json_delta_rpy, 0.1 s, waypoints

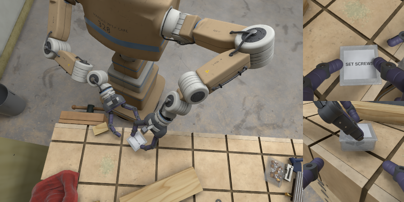R 454 233 31, 47 81 -36, 87 -50 0, 85, tips 0 -51 146, 0 50 147. L 492 300 63, 57 -29 -77, -45 -89 0, 43, tips 0 37 146, 0 -23 146. Camera 567 340 733, -35 -9 -93, -41 91 6

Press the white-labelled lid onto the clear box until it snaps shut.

{"right": {"position": {"x": -16.2, "y": -29.1, "z": 12.7}, "rotation": {"roll": 0.0, "pitch": 0.1, "yaw": 0.1}, "grip": 0.68, "thumb": {"thumb_x": 0.0, "thumb_y": 0.0, "thumb_z": 0.1}, "index": {"index_x": 0.0, "index_y": 0.2, "index_z": -0.1}}, "left": {"position": {"x": 19.4, "y": 15.6, "z": 9.3}, "rotation": {"roll": 0.0, "pitch": 0.0, "yaw": 2.8}, "grip": 0.22, "thumb": {"thumb_x": 0.0, "thumb_y": -9.0, "thumb_z": -2.0}, "index": {"index_x": 0.0, "index_y": 12.6, "index_z": -4.1}}}
